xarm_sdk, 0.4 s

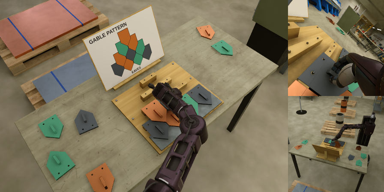R 299 -700 52, 3 -1 -100, -28 -96 0, 14, tips 13 26 104, 20 53 105, 5 53 105, -8 36 47, -18 35 43. Base. Camera -1 -63 1055, 35 -47 -81, -81 -58 -2
arm.set_servo_cartesian([299.4, -699.5, 52.4, 179.8, -1.6, -16.4])
arm.set_gripper_position(145)
arm.move_thumb(12.5, 26.4, 104.0)
arm.move_index(19.9, 53.0, 105.1)
arm.move_middle(5.1, 52.6, 104.8)
arm.move_ring(-8.3, 35.8, 47.2)
arm.move_little(-18.4, 34.6, 42.8)
base.move(0.0, 0.0, 0.0)

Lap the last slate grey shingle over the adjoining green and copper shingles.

arm.set_servo_cartesian([299.8, -699.4, 59.4, 179.9, -1.5, -16.4])
arm.set_gripper_position(205)
arm.move_thumb(12.5, 22.6, 104.2)
arm.move_index(19.9, 54.2, 105.4)
arm.move_middle(5.1, 55.7, 105.7)
arm.move_ring(-8.4, 35.5, 47.4)
arm.move_little(-18.2, 34.7, 42.8)
base.move(0.1, 0.2, 0.0)
